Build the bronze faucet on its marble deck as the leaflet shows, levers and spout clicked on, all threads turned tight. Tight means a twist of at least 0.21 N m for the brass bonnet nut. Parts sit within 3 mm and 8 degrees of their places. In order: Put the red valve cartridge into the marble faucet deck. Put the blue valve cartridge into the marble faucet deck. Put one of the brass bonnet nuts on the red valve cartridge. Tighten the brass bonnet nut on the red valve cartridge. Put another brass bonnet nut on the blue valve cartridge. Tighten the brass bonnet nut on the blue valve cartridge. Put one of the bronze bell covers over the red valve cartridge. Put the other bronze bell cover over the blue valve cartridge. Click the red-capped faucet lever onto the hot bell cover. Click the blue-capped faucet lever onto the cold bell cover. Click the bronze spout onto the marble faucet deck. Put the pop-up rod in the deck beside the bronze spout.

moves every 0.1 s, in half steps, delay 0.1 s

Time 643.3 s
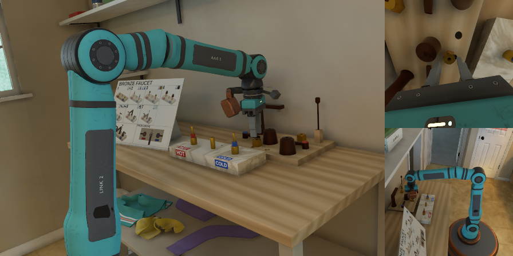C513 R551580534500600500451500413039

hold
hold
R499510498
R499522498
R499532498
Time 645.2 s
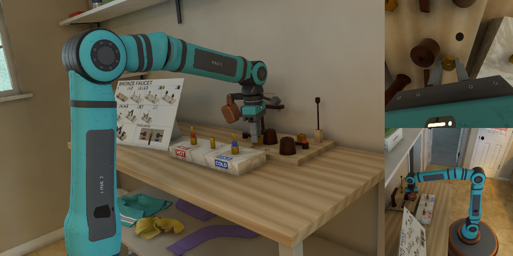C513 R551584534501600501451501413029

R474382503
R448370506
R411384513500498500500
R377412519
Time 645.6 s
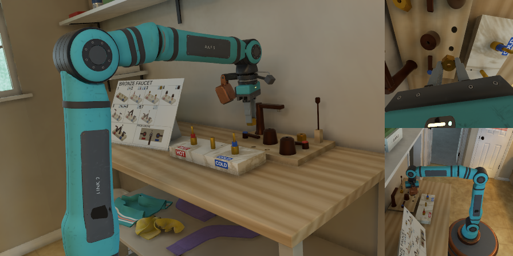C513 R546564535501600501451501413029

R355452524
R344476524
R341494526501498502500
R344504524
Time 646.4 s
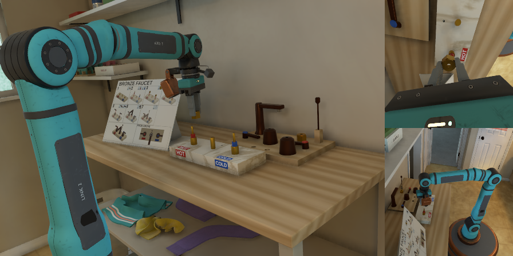C513 R497559543501600500453501412029

R488528499
hold
hold
hold
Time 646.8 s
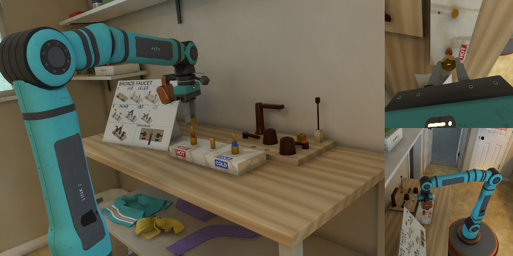C513 R496563543500600500453501412029

R500502500
R502508499
R501516497
R501520497
R498528496
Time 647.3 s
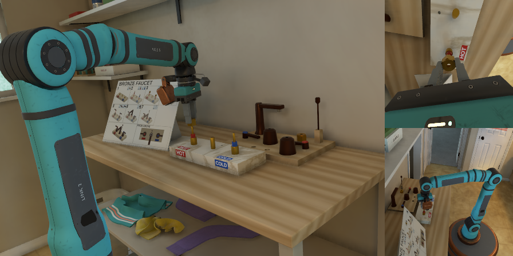C513 R496565543500600501453501412029

R499536498
R499540498
R499538498
R499532498
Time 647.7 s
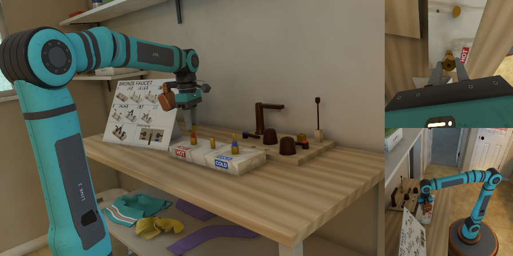C513 R496571543500600500453501412029

R499524498
R499514498
R499508498
R499504498
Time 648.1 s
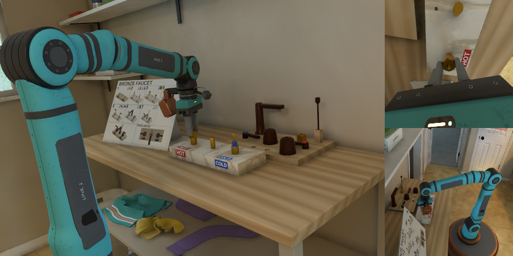C513 R496576543500600501453501412029

R499500498
R499500498500500500500
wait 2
R499500498500522500500
R499500498500550500500
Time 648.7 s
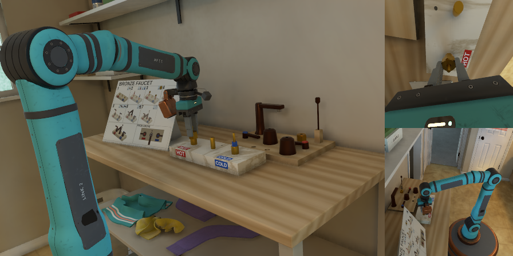C513 R496576543500600500452500412029

R499500498500588500500
R499500498500614500500
R499500499500632500500
R498500499502638501500
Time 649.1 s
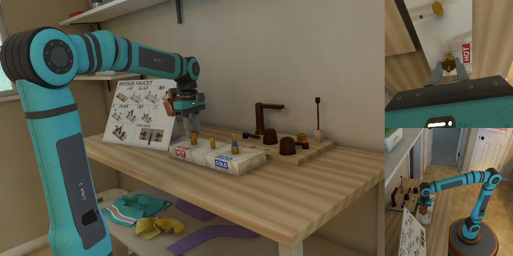C513 R496576543500600500421500439029

R498500499502638501500
R498500500502638500500
R500500498502638500500
R500500498502640500500
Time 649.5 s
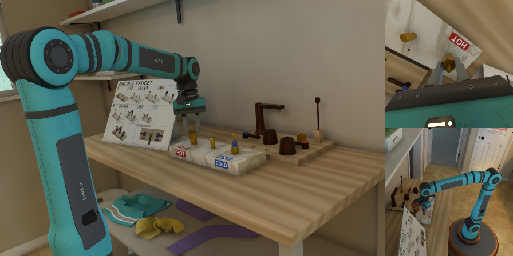C513 R496576543500600500404500526029

R499500498502640499500
R499500498502638499500
R499500499503638500500
R498500499502638501500
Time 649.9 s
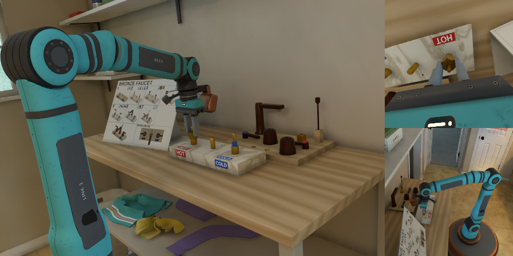C513 R496576543500600500454500589029

R500500500502640501500
R500500500502638500500
R500500498502638500500
R499500498502638499500
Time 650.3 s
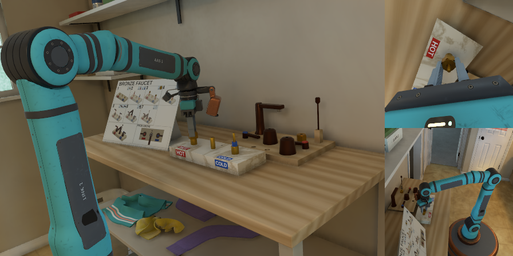C513 R496576543500600500525500597029

R499500498502638499500
R499500498502638499500
R498500499501638498500
R498500499501636498500
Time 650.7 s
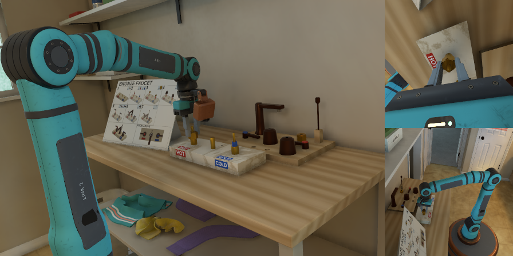C513 R496576543500600500588500547029

R501500498501616498500
R500500498500590500500
R500500498500552500500
hold
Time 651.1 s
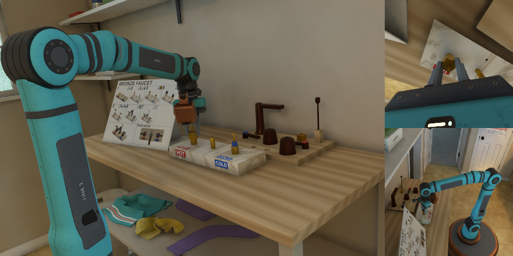C513 R496576543500600500597500477029

hold
hold
R499500498499500498510
hold
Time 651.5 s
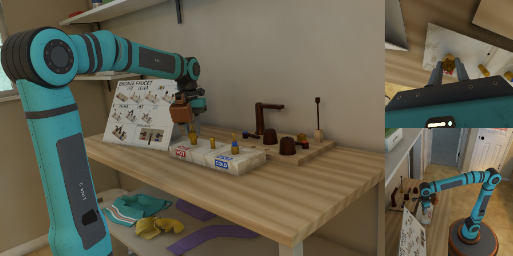C513 R496576543500600500594500467029

hold
hold
R499496498500496500500
R499496498500476500500
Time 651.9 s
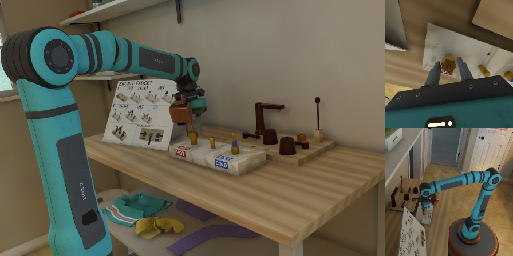C513 R496577543500600500594499467039

R499496498500448500500
R499498498500412500500
R500498498500384500500
R498498498500368500500
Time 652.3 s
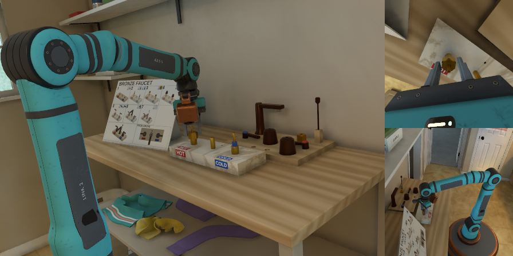C513 R496577543500600500600500501039

R498498498500364500500
R499498497500362500500
R499498497500362500500
R498498499500362500500
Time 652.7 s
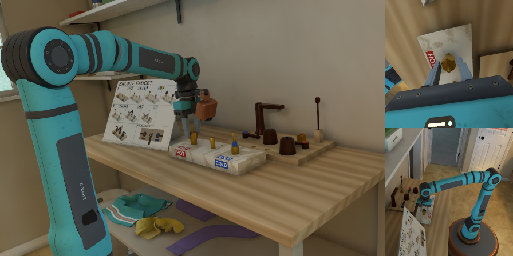C513 R496577543500600500568500573039

R499498498500362500500
R499498498502362499500
R500496498502362500500
R500496498502362500500
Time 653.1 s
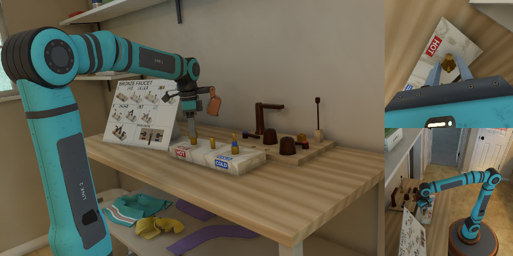C513 R496577543500600500481500598039

R498496498500362500500
R499498497500362500500
R498498499500362500500
R499498499500362500500
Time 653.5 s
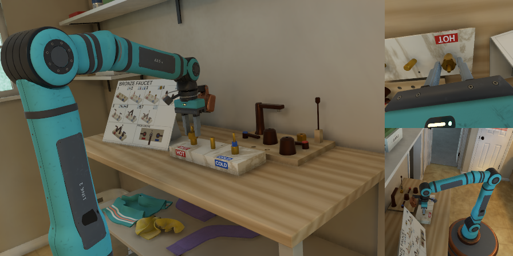C513 R496577543500600500421500561039

R499498498500362500500
R499498498500362500500
R500498498500362500500
R500498498500362500500
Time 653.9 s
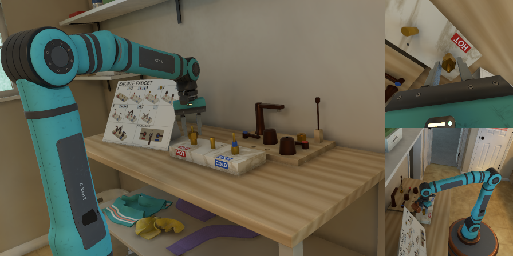C513 R496577543500600500404500472039

R501498498500362500500
R499498497500362500500
R500498497500362500500
R499498498500364500500
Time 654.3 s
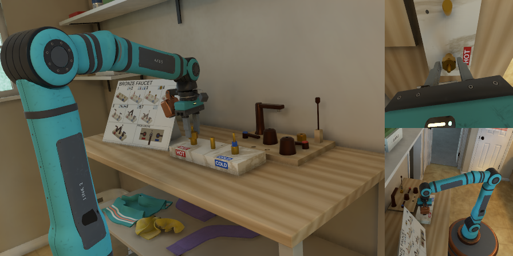C513 R496577543500600500456500410039

R499496498500382500500
R499496498500406500479
R500498498500442500500
hold
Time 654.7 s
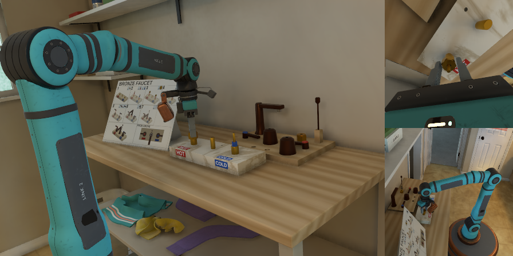C513 R496576543500600501515501401029

R498498498500492500500
hold
hold
R498498498500524500500
R498498498500552500500
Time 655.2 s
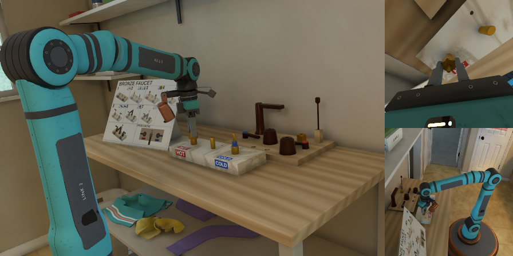C513 R496576543500600501519500402029

R498498498500590500500
R498498498500616500500
R500498498500632500500
R500498498500636500500
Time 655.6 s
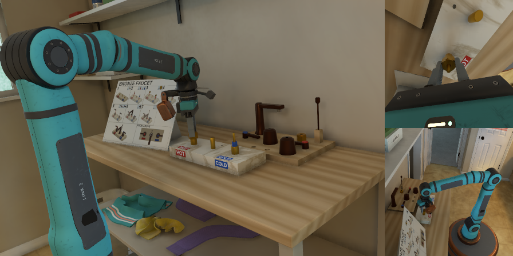C513 R496577543500600500466500406029

R499498498501638502500
R499498498501638502500
R498498499502638501500
R498498499502638501500
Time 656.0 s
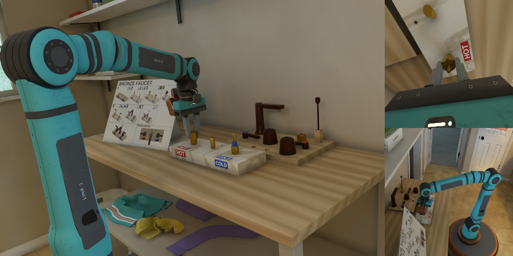C513 R496577543500600500412500452029

R498498499502638501500
R500498500502638500500
R500498500502638500500
R500498500502638499500
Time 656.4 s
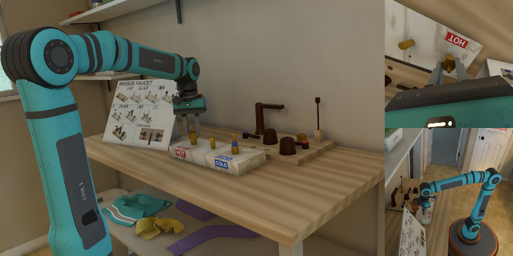C513 R496577543500600500405500533029

R499498498502638499500
R500498500501638499500
R500498500501640498500
R500498500503640499500
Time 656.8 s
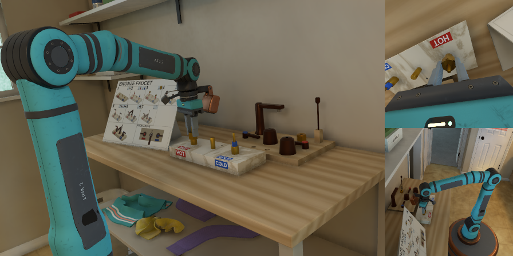C513 R496577543500600500470500595029

R500498498502638500500
R500498498502638500500
R500498498500638500500
R499498498500638500500
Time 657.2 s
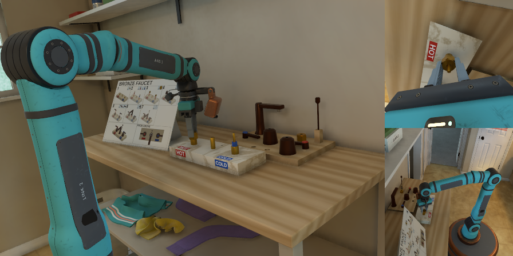C513 R496577543500600500541500591029

R499498498502638499500
R499498499501638499500
R499498497500636500500
R501498498500618500500
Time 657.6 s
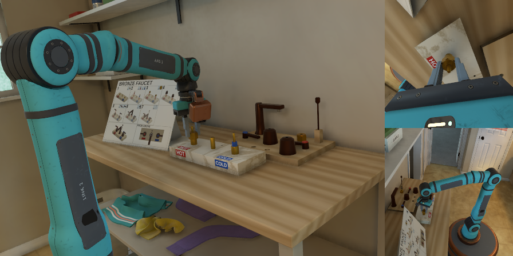C513 R496577543500600500595500531029

R500498498500594500500
R500498498500558500500
hold
R499498498500508500500
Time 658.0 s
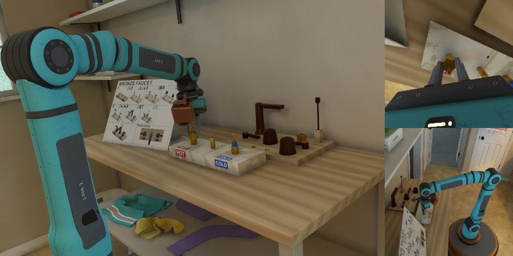C513 R496577543500600500596500471029

hold
hold
R499498498500500500510
hold
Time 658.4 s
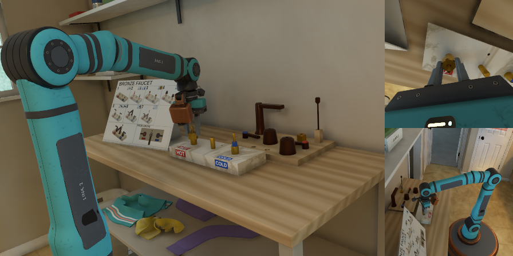C513 R496577543500600500595500467029

hold
hold
R499498498500498500500
R499498498500478500500
R499498498500452500500
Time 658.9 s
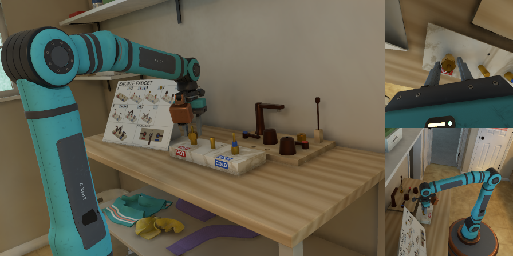C513 R496577543500600500595500468039

R499498498501416497500
R498498498502388498500
R498498498500370498500
R498496498500364500500
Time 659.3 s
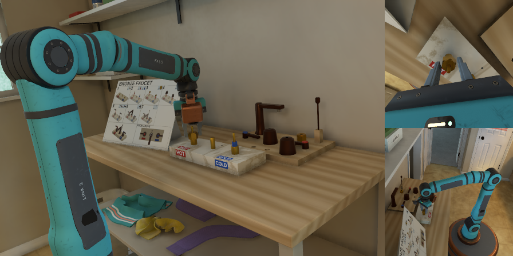C513 R496577543500600500598499518039

R501498498500362500500
R499498497500362500500
R498498499500362500500
R499498498500362500500
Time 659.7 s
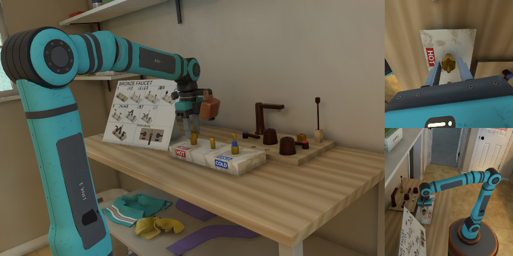C513 R496577543500600500553500585039

R499496498500362500500
R500498498501362498500
R498498498502362498500
R498498498500362500500
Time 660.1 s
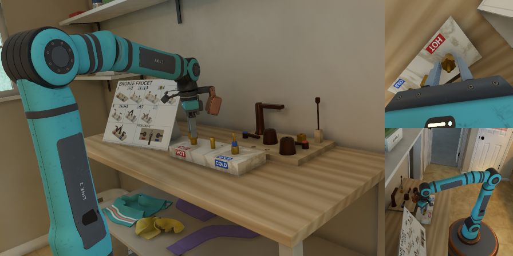C513 R496577543500600500473500596039

R499498497500362500500
R501496498500362500500
R500498497500362500500
R501496497500362500500
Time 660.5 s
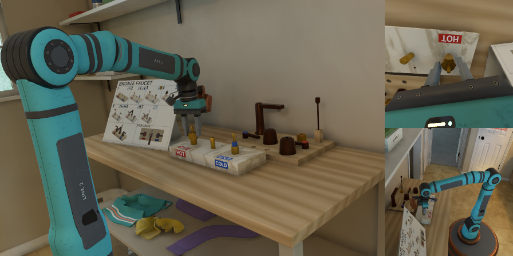C513 R496577543500600500407500536039

R499498498500362500500
R500498498500362500500
R498498498500362500500
R499498498500362500500
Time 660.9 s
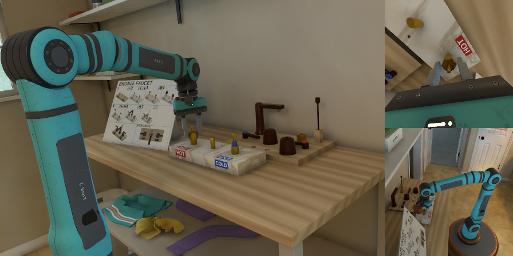C513 R496577543500600500406500465039

R499498497500362500500
R500498497500362500500
R499498498500362500500
R499496498500378500500
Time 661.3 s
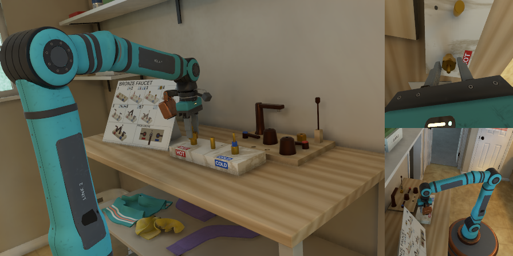C513 R496577543500600500473501404039

R499496498500402500479
R500498498500440500500
R500498498498470500500
hold
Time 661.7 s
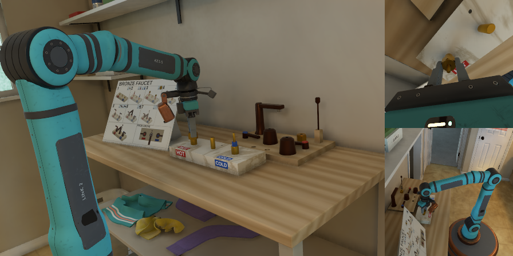C513 R496577543500600501518500402029

hold
hold
R498498498500524500500
R498498498500552500500
R498498498500590500500
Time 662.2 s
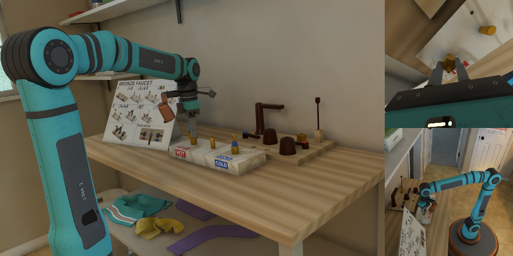C513 R496577543500600500517500401029

R498498498500616500500
R500498498500632500500
R500498498500638500500
R499498498500638500500
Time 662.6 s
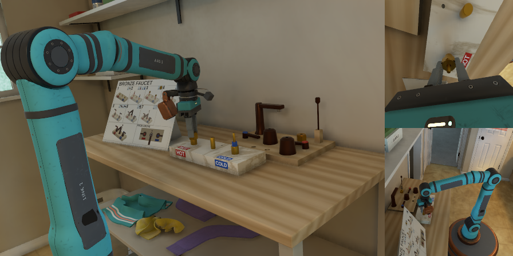C513 R496577543500600500447500415029

R499498498500638500500
R498498499500638500500
R498498499500638500500
R498498499500638500500
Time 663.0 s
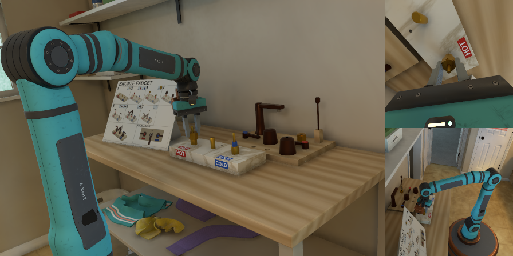C513 R496577543500600500404500472029

R500498500500638500500
R500498498500638500500
R499498498500638500500
R499498498500638500500
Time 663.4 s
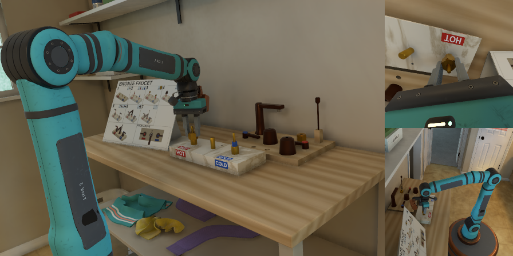C513 R496577543500600500420500560029

R499498499500638500500
R498498499500638500500
R500498500500638500500
R500498500500638500500
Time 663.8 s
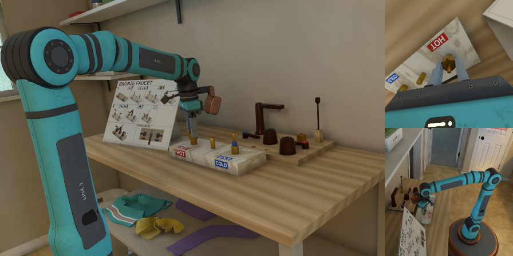C513 R496577543500600500480500598029

R500498498500640500500
R500498498500640500500
R499498498500638500500
R499498498500638500500
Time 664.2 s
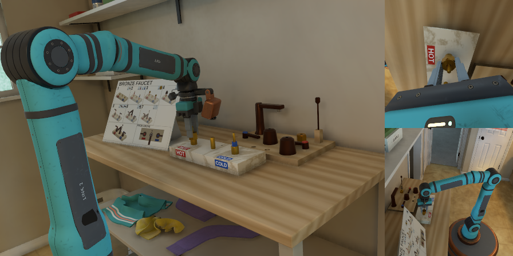C513 R496577543500600500559500580029

R499498499500638500500
R498498499500636500500
R501498498500618500500
R500498498500594500500
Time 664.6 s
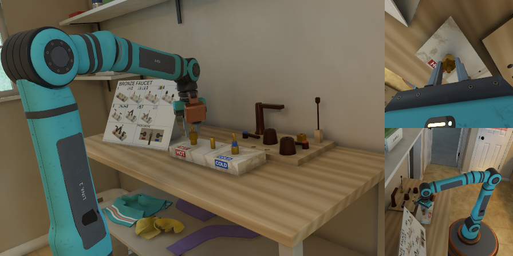C513 R496577543500600500600500501029

R500498498500558500500
hold
R499498498500508500500
hold
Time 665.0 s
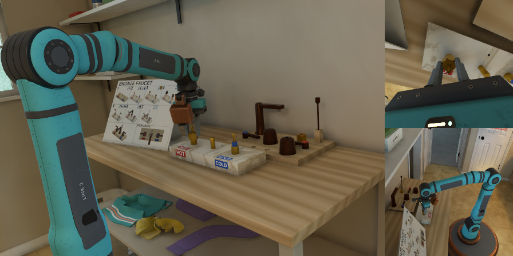C513 R496577543500600500595500468029

hold
R499498498500500500510
hold
hold
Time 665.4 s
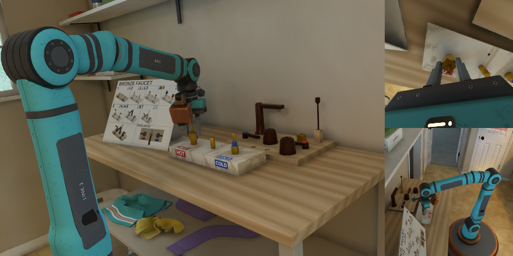C513 R496577543500600500594500467039

hold
R499498498502498499500
R499498498502478499500
R499498498500452500500
R499498498500416500500
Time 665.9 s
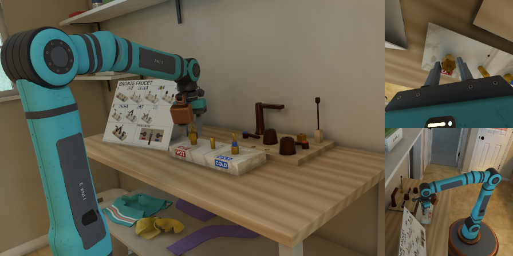C513 R496577543500600501596500473039

R498498498500388500500
R498498498500370498500
R498496498500364498500
R499496498501362498500
